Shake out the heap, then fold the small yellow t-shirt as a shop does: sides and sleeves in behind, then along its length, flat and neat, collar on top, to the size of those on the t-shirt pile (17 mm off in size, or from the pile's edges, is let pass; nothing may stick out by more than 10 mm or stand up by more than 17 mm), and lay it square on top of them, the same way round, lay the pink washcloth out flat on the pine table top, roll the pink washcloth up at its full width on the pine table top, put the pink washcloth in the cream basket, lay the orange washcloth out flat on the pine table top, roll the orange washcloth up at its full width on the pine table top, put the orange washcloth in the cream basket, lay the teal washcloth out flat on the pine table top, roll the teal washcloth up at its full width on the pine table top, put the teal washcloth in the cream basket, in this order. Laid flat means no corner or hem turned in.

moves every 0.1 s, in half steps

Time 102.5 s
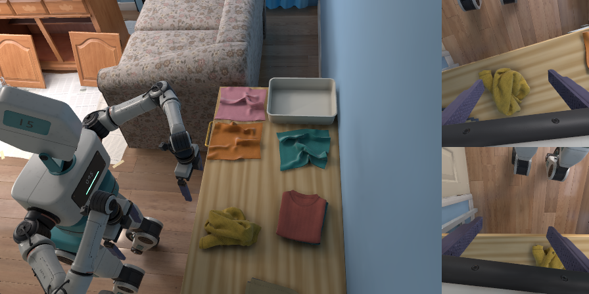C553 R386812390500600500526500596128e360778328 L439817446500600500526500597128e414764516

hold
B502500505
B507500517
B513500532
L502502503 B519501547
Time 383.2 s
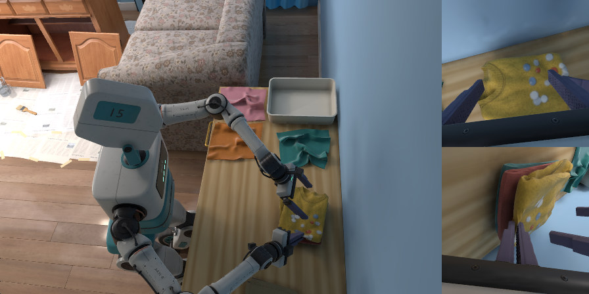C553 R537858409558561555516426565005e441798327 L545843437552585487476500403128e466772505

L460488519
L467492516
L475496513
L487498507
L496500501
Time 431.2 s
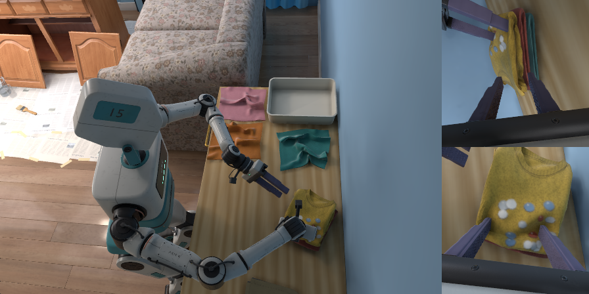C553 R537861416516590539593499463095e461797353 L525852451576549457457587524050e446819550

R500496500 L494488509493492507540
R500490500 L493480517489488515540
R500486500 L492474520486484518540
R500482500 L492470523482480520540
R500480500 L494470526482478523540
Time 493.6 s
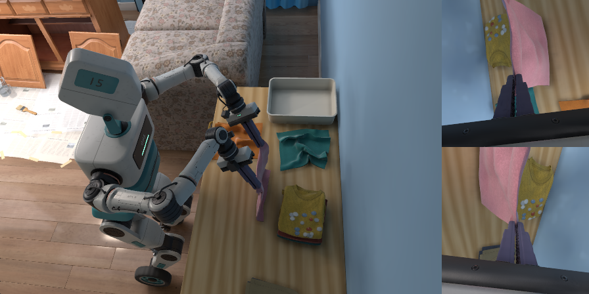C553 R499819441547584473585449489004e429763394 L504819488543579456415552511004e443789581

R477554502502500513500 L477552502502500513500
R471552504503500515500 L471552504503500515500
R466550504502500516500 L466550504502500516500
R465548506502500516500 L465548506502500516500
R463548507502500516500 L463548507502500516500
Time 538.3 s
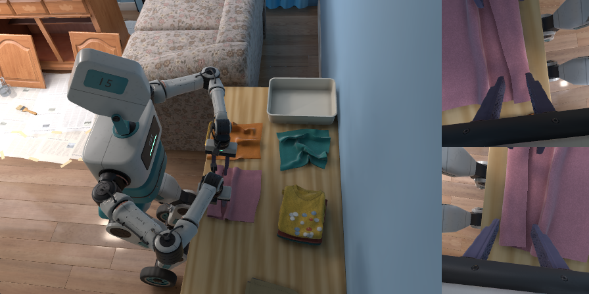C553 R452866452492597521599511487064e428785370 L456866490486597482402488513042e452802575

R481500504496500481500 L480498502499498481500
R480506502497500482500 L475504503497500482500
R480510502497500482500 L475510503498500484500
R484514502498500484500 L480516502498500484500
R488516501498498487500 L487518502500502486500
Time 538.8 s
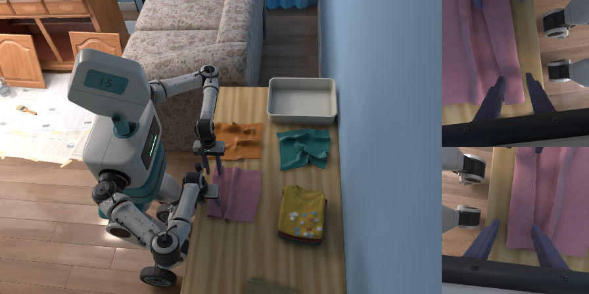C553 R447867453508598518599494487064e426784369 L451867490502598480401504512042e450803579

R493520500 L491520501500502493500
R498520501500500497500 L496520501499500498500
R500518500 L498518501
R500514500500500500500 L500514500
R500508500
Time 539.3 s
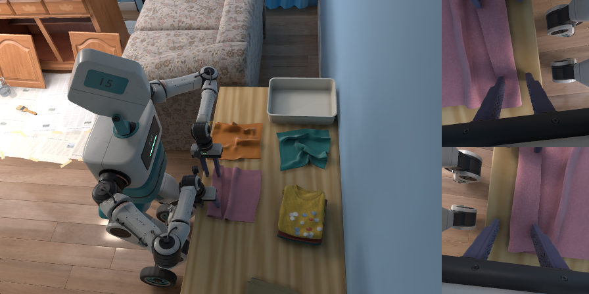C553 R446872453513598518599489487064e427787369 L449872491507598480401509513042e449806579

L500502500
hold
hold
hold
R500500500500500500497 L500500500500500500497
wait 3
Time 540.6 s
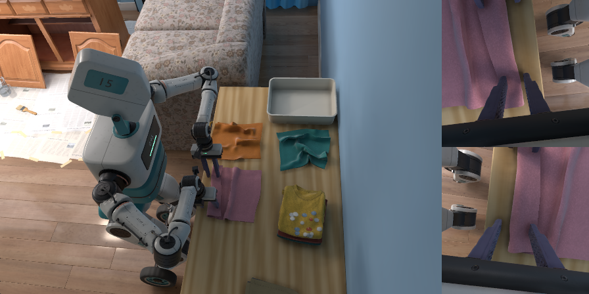C553 R446873453513598518599489487055e427787369 L449872490507598480401509513033e449806579

hold
R500500500500500500497 L500500500500500500497
hold
R500500500500500500497 L500500500500500500497
hold
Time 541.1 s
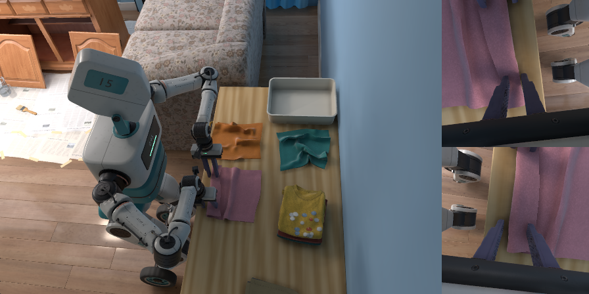C553 R446873453513598518599489487046e427787369 L449872490507598480401510513024e449806579

R500500500500500500497 L500500500500500500497
hold
R500500500500500500497 L500502500500500500497
hold
R500500500500500500497 L500500500500500500497
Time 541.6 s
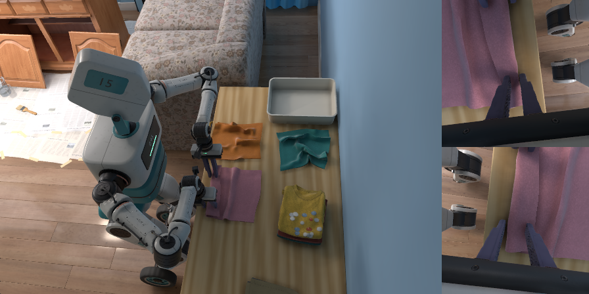C553 R446873453513598518599489487040e427787369 L449873490507598480401510513018e449806579

hold
R500500500500500500497 L500500500500500500497
hold
R500500500500500500497 L500500500500500500497
hold
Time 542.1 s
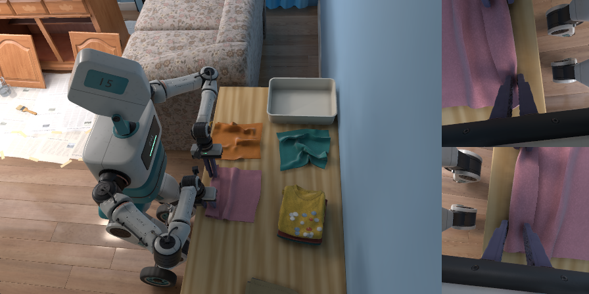C553 R446873453513598518599489487031e427787369 L449872490507598480401510513011e449806579

R500500500500500500497 L500500500500500500497
hold
R500500500500500500497
hold
R500500500500500500497
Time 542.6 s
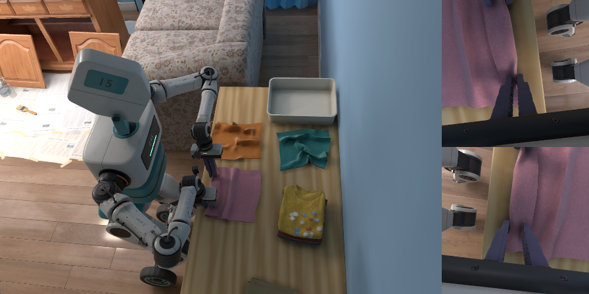C553 R446873453513598518599489487025e427787369 L449872490507598480401510513009e449806579

hold
R500500500500500500497
hold
R500502500500500500497
hold
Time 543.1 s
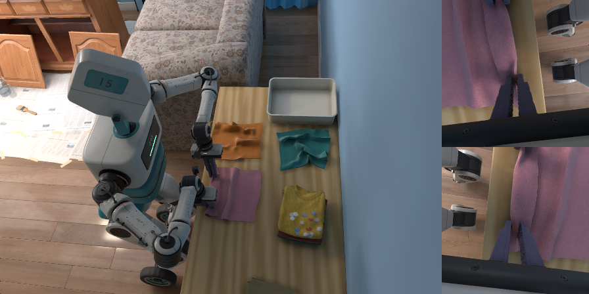C553 R446873453513598518599489487016e427787369 L449872490507598480401510513009e449806579

R500500500500500500497
hold
R500500500500500500497
hold
R500502500500500500497
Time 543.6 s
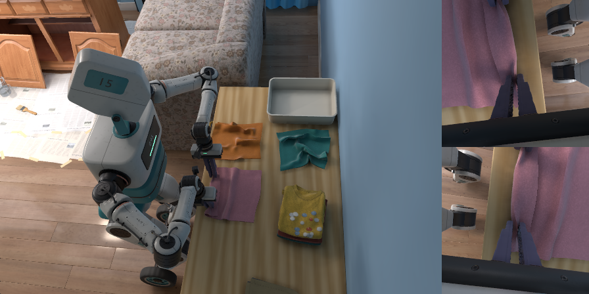C553 R446872453513598518599489487012e427787369 L449872490507598480401510513009e449806579

hold
R502502499500500500497
hold
hold
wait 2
R500500500498500501507
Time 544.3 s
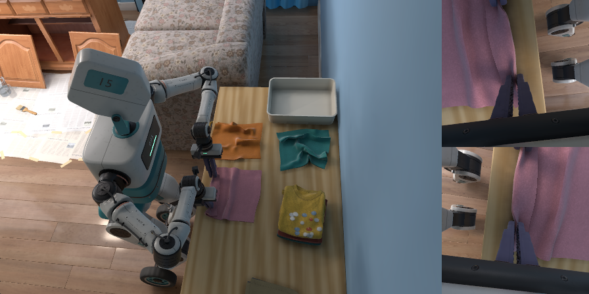C553 R446873453513598518599489487006e426787369 L449872490507598480401510513009e449806579

hold
R500502500500500500500
hold
hold
hold
hold
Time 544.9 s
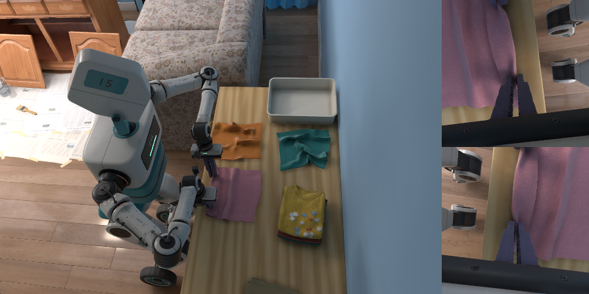C553 R446873453513598518599489487006e427787369 L449872490507598480401510513009e449806579

R499498498501502504505 L498498501501500504497
R496494498503502510500 L497494502500500507505
R493488500506500515500 L497490502499500516500
R491484501508500521500 L494486502498500521505
R490484500509500526505 L494484502497500527500
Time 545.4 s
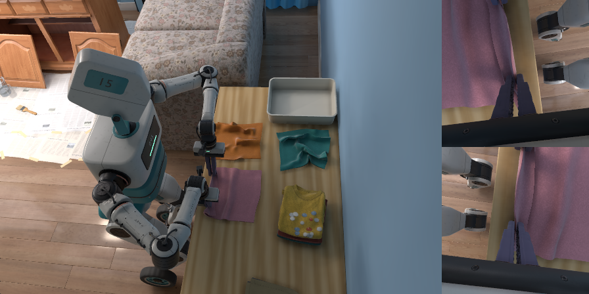C553 R444870453499598522599504486005e425787367 L448870491494598479401497513008e449805580

R492484499509500530500e497498495 L496484501498500531500e500498503
R494486499510502532500 L498486501499498533500e504496495
R497488500509502530500 L498488501499498533500
R497490500509502530500 L500490500499498533500
R498490501509502530500 L500490500499498533500
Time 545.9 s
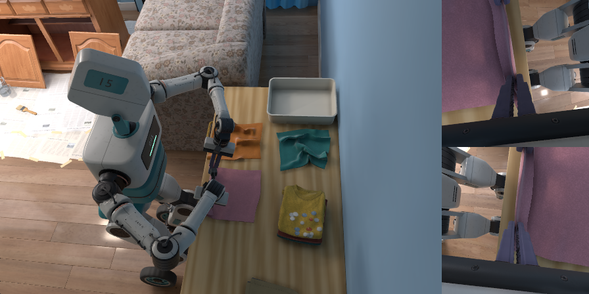C553 R443866452472591532593533487005e425789367 L448866491464590477407466512007e450805579

R499494498510502532500 L500492500498498531500
R500496500510502532500 L500496500498498531500
R500498500509502530500 L501498502500498532500
R502500499509502530500 L501500502500496532500
R502500499508504531500 L503500500500496532505
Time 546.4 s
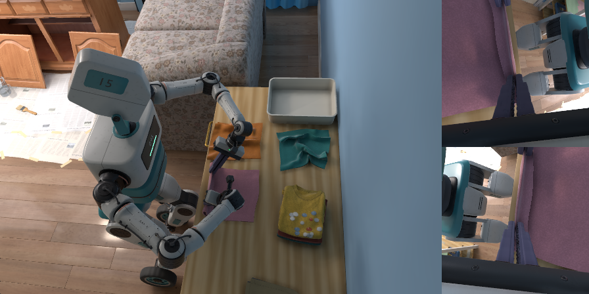C553 R443865452448575541579561490005e428796371 L448865491439575474421440510005e451809574

R504500499508504531500 L504500499500496532500
R506502498507502527500 L506502501501498529500
R506502498506502525500 L506502501500498524500
R504500499504504519500 L504500499500498520500
R502500499502502513500 L503500500500498514500
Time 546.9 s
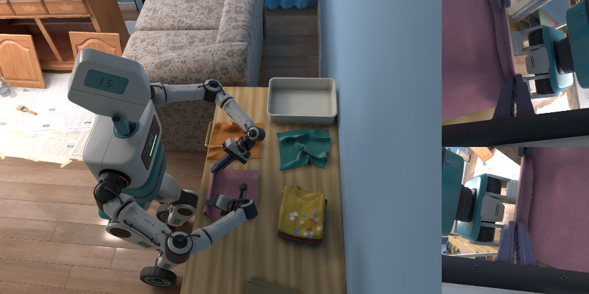C553 R445865452434559546563577491005e432803377 L449865491424559473437423509005e453814567

R502500499502500506500
R500500500
hold
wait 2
R503502498498500501500 L504500499
R506504498 L507502500500500503500
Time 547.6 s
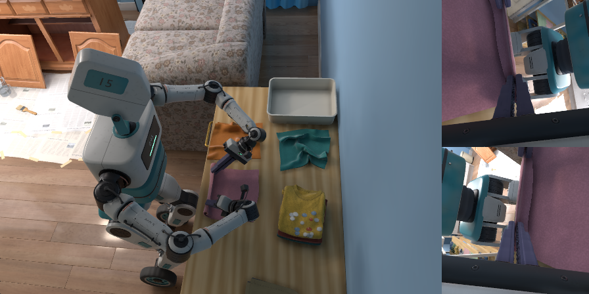C553 R445865452433557547561579492005e432804379 L449865491423558473439422508005e453815566

R509506499 L512506499
R510508497 L512508499500500500500
R515510497 L513510498
R516510498499500498500 L516510498502500496500
R518510497496496488500 L517512500502504486500
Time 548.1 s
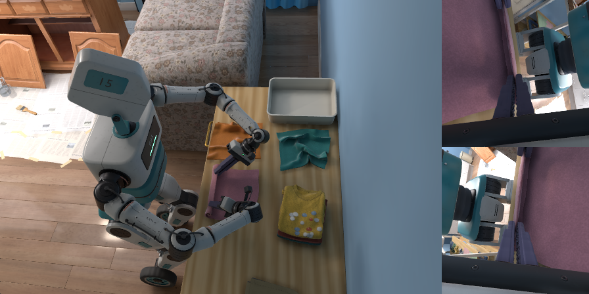C553 R448868452433557547561579491005e434805382 L453868490423557473439421508005e454815562

R518512497491494477500e505472497 L517512500503506476500
R513510498489494471500 L514508500501506470500
R510508497489494471500 L512508499502506469500
R508506497491496470500 L509508499502504469500
R506506498491496470500 L507506500502504469500
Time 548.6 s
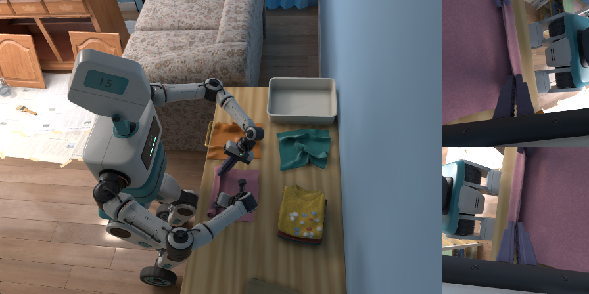C553 R452870451447576538579560489005e433798378 L456870490439576477421440510005e454811566

R504504499488496469500 L503504500501504467500
R504506499488496469500 L503504500504504468500e497472524
R503506498491496470500 L506506501504502468500
R503504498491496470500 L506506501502502469500
R504502499490498473500 L503504500502502472500
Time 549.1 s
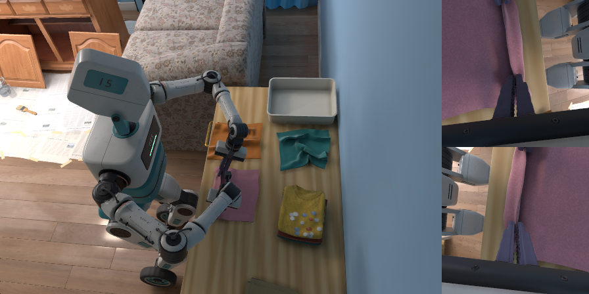C553 R453871451470591528593534487005e430791373 L457871490464591480407466512005e453805572

R503502500491498474500 L503504500503502473500
R502504499493498480500 L503504500502500479500
R502504499495500486500 L501504502501500484500
hold
hold
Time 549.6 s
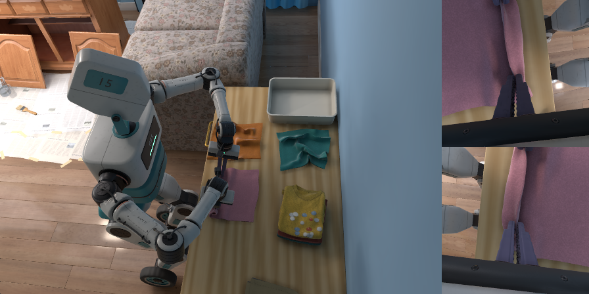C553 R453871451485596523597518487005e429787372 L457871490480596481402482513005e452803575

hold
R506502498499500491517 L506504501501500492517
R509502499496500483500 L510506500503500483500
R510500497493500480500 L511504502502500479500
R509500499494500482500 L511504502502500482500
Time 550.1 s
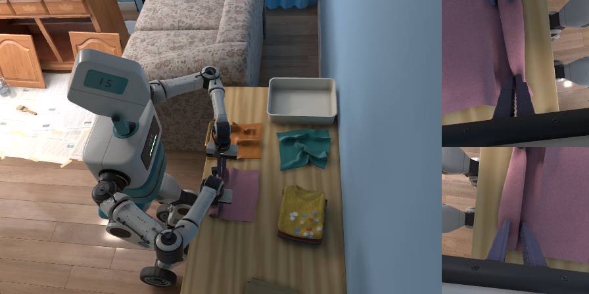C553 R454871451495598520599508486022e428785371 L459871489490598482401492513005e452802576

R504498499497500490500 L508504501500500490500
L502502499
hold
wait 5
L499502498
hold
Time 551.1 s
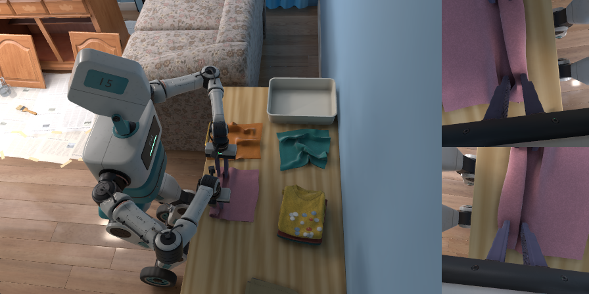C553 R455871451499598519599503486022e428785371 L460871489494598482401496513022e452802576

hold
L500502500
hold
R503500500502500499510 L500502500502500499510
R506500501499500496500 L503500500499500496500
R507500500500500493500 L506498498500500493500
R513498501500500490500 L513496498499500488500
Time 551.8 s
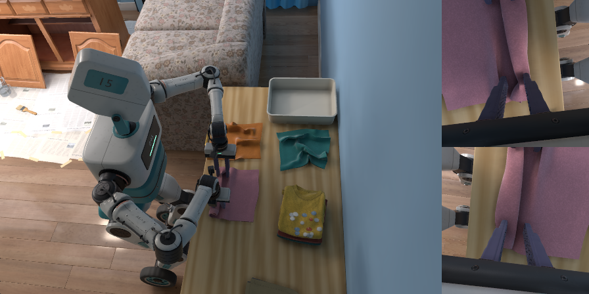C553 R456871451503598519599500486032e428784371 L460871489498598482401500513032e452802576

R519498499498500487500 L518496494498500487500
R519498499498500487500e501490502 L519496496498500487500
R519498499499498491500e501490502 L520498498497500490500
R518500497499500496500 L519500499498500494500
R518500497499500496500 L516502498499500496500
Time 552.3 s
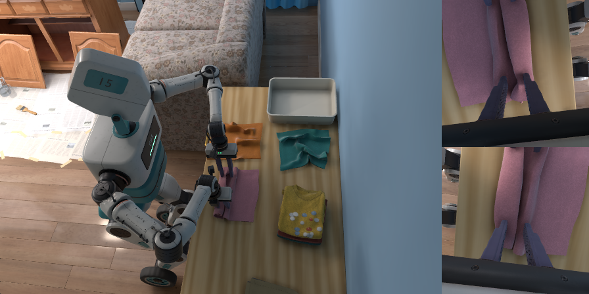C553 R461870450511598518599491487032e428783371 L465870489506598480401509513032e452801576

R514500500 L513500498
R510500500500500497500 L510500497500500497500
hold
hold
hold
R500494500500500500524 L500494500497500500514
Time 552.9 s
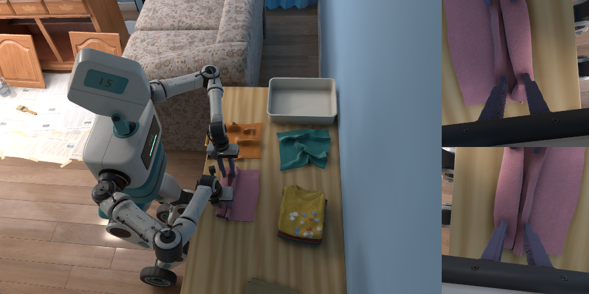C553 R463870450513598518599489487032e428783371 L467870488508598480401511513032e452801576

R500488500502500499500 L499486498
R498484504504500499500 L498482497496502501500
R496482505504500499500 L495482496494502502500
R490486507505498497500 L490486497494500499500
R483490510504498495500 L482490496495500496500
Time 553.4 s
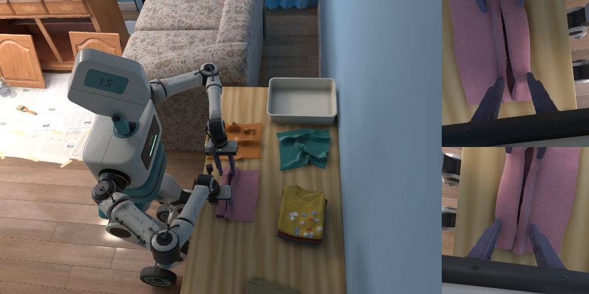C553 R461866452515597521598488487056e426782369 L465866487509597475402512513046e451800578

R474494511504500495500 L474494494494500495500
R468496510505500494500 L469496498494500495500
R470498509504500495500 L472498498495502496500
R477500509504500495500 L478500496495502496500
R489506505502500496500 L489506498
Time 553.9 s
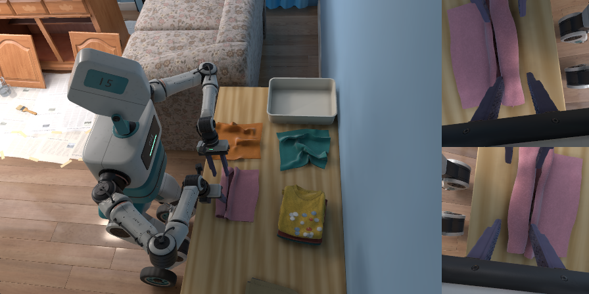C553 R454865454520595525598483487056e424782367 L459865486513595470402517513046e449801581

R496514501 L497514500499500498500
R500522500 L500522500
R500526500e504506502 L500526500
R500524500 L500524500
R500516500 L500518500
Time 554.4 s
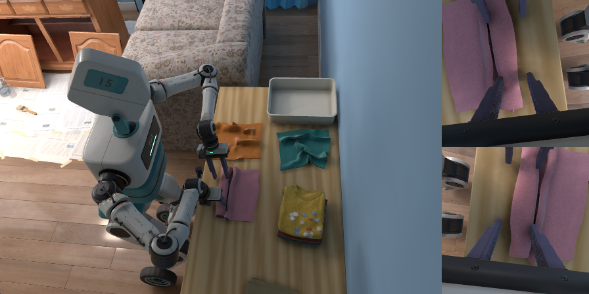C553 R454871454520595525598482487056e425785367 L458870486513595470402518513046e448804582

R500510500
hold
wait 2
R500500500500498500497 L498504501501500502497
hold
R500500500500500500500
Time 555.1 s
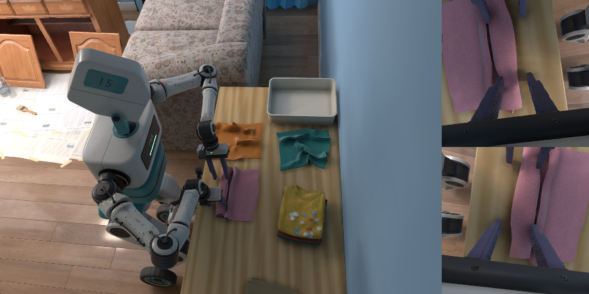C553 R454872454520595525598482487056e425786367 L458871486513595470403518513044e448804582

L500504500500500500497
hold
R500500500500500500497 L500502500500500500497
hold
R500500500500500500497 L500502500501500502497
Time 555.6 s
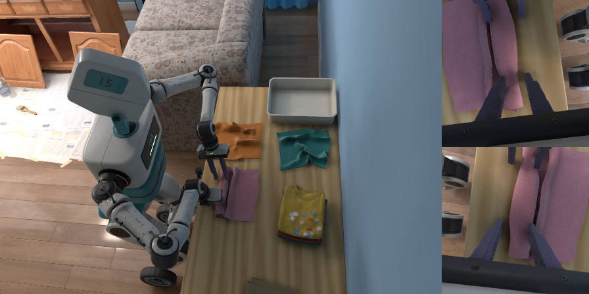C553 R454872454521595525598482487051e425786367 L458872486514594470403518513038e448805582

hold
R500500500500500500497 L498502501500500500497
hold
R500500500500500500497 L500502500501500502497
hold
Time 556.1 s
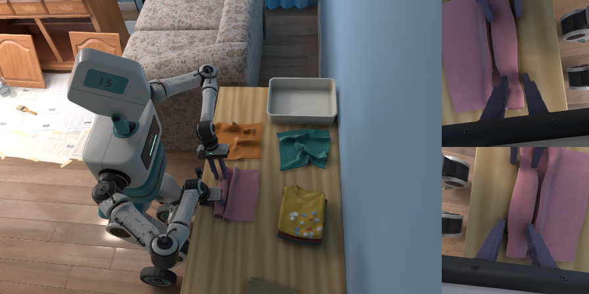C553 R454872454521595525598482487042e425785367 L458872486513595470403518514029e448805581

R500502500500500500497 L500500500500500500497
hold
R498502501501500502497 L500502500498500501497
hold
R500500500500500500497 L500500500500500500497
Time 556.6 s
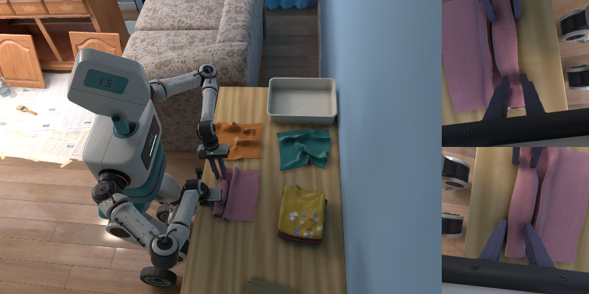C553 R454872455520595525598482487036e425786367 L458872486513594470402518514023e448805582

hold
R500500500500500500497 L500500500500500500497
hold
R500500500500500500497 L500502500500500500497
hold
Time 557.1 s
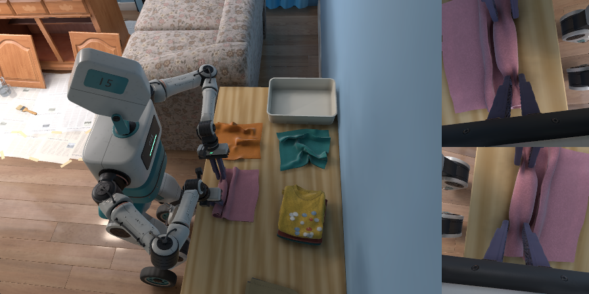C553 R454872455521595525598482487027e425786367 L458872486513594470403518513015e448805582

R500502500498500501497 L500500500501500502497
hold
R500500500500500500497 L500502500500500500497
hold
R500500500500500500497 L500500500500500500497
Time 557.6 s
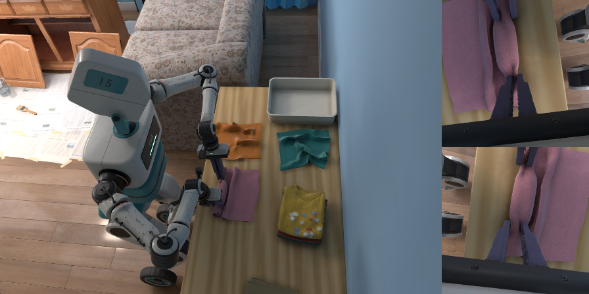C553 R454872454521595525598482487022e425785367 L458872486513595470403518514008e448805581

L500500500
R500502500500500500497
hold
R500502500500500500497
L500502500500500500507
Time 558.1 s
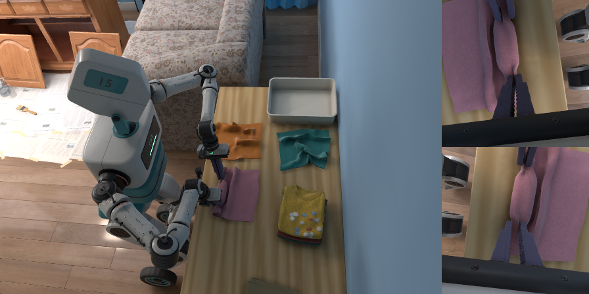C553 R454872454521595525598482487014e425785367 L458872486513595470403518514005e448805581

R500500500501500502497
hold
R501502502500500500497
hold
R500502500
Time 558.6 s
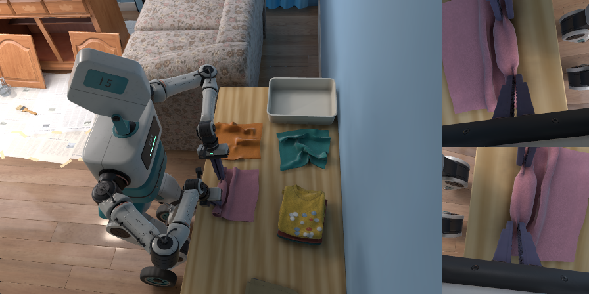C553 R454872454520595525598482487011e425785367 L458872486513595470403518514005e448805581

hold
hold
R500502500500500500497
R500502500500500500507
R500502500500500500507
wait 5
R497500502502500506500 L497498500500498507500
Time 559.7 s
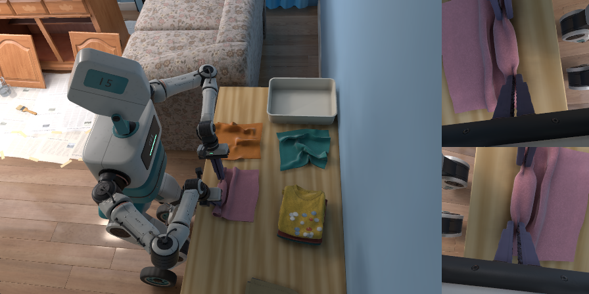C553 R454872454521595525598482487009e425786367 L458872486513595470403518514005e448805581

R494496502504500512500 L496494501501498512500
R491492501505500521500 L493492500501500519500
R490488500506500525500 L490488503500500524500
R490488500507500527500 L490486503499500530500
R490488500509500530500 L491486501499500533500
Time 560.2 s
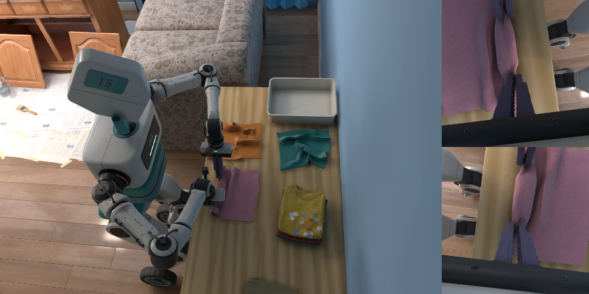C553 R452869455503596529599501486008e425785367 L456869487495595471401498513005e449803581

R493490500509500533500 L494490499499500533500
R496492501508500531500 L496492501500500532500
R496492501508500531500 L496492501500500532500
R497494500508502531506 L497494500500498532506
R498496501508502531500 L499496498500498534500e511508477
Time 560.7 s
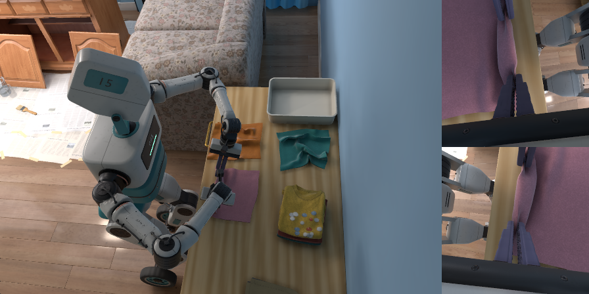C553 R451867455474589537594532487008e427789369 L455867487466589471406468512005e451805577

R498496501508502531500 L498496501500498534500
R500498500508502531500 L501498502500498532500
R502500499508502531500e519522526 L500500500500498532500
R502500499506502533500 L502500499500498532500
R504500499506502533500 L504500499502498530500
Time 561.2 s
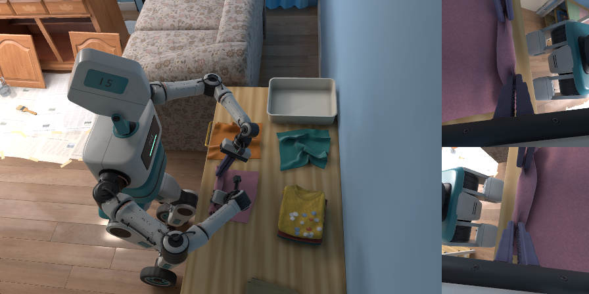C553 R451866455450574544579560489008e431796375 L455866487440574470421440511004e453809569

R504500499507502530500 L506500501504498529500
R504502499506500525500 L506500501501498526500
R504500499504500519500 L504502499502500520500
R503500500502502513500 L504500499500500514500
L502500499
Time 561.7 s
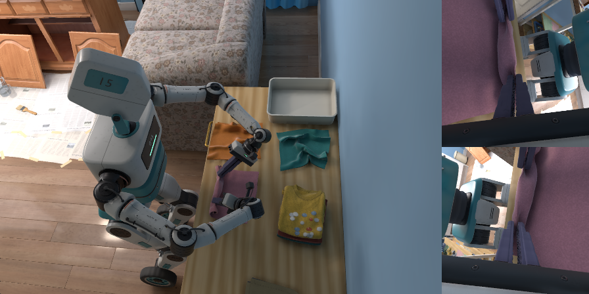C553 R452866454436560548564576491007e435802383 L456866487425560470436424509004e455813560

R500500500500500503500
L500500500500500500500
L500500500
hold
hold
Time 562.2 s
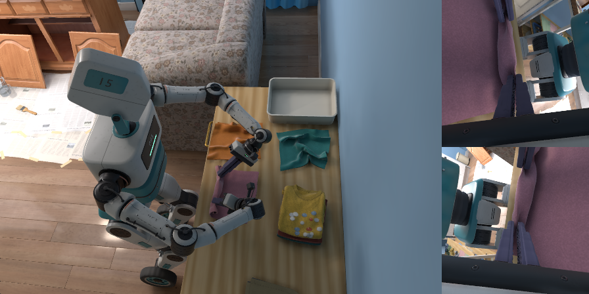C553 R452866454435559548563577491007e435803384 L456866487425559470436423509004e455813560

R502498499501500502500 L501496502501500502500
R503494498 L503494500502500503500
R503490498501500504500 L504490499501500504500
R506488498 L506488501501500504500
R509490499501498504500 L510490500501500504500
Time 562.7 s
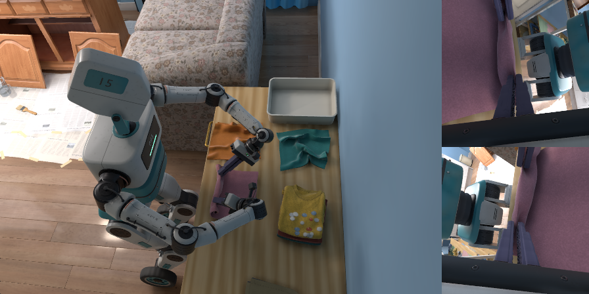C553 R453864454434557548562578492007e436803385 L458864487423557471439421508004e456812558

R512492499501498504500 L512494499502500506500
R512496499501500504500 L512496499
R512496499501500504500 L512498499501502504500
R512498499 L510498497
R509500499500500503500 L509500499
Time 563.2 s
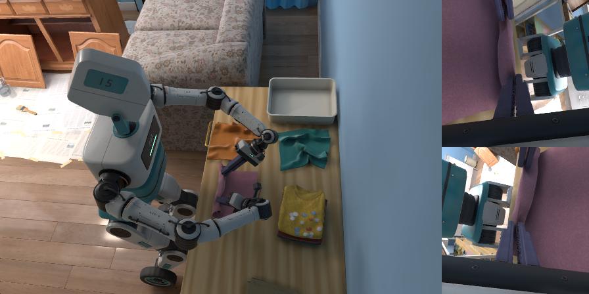C553 R456863454431554548559581493007e438803389 L461863487421554472442419508004e457812553

L504500499
R502500499
hold
hold
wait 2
R503500500 L504500499500498500500
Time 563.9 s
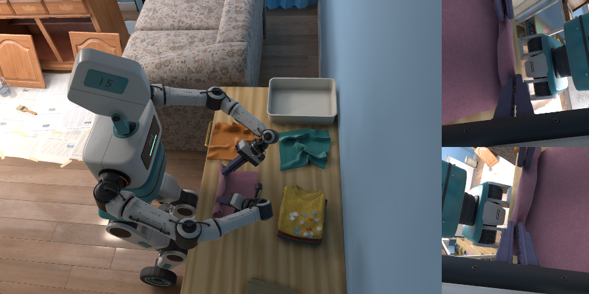C553 R457863453431554548558581492007e438804390 L461863486421554472442419508004e457812552

R506500501 L507500500
R510502500500500497500 L512502499499500498500
R516502498499500496500 L515504497499502496500
R520504498497500492500 L519504496501502492500
R520506498496498488500 L522506497501502487500
